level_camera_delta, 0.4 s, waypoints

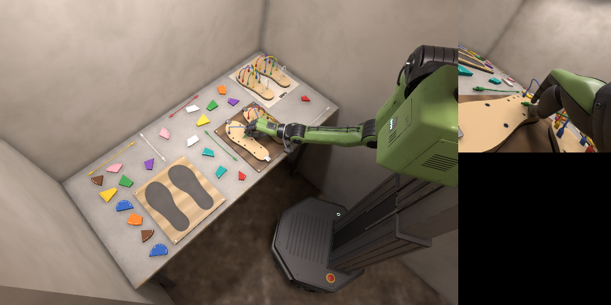R 94 1058 697, -66 73 20, -69 -69 23, 0, tips 15 36 124, 16 57 125, 6 44 72, -10 40 64. Base. Camera 1105, 1 87 49, 100 -1 0

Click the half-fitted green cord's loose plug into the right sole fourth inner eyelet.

R501499500500500500505t499496500i499503500m500500502r500500502
